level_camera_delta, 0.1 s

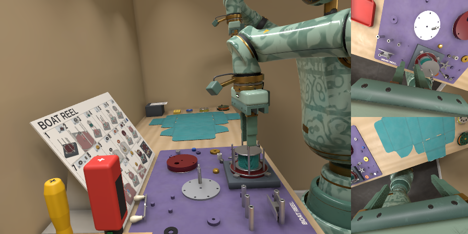R 276 -12 1112, 0 100 0, 19 0 98, 110. L 157 200 528, 0 100 1, -6 -1 100, 25. Base. Camera 358, -2 24 97, 100 10 0

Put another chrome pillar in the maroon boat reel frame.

R500500500 L480531463499520501500 B500500500
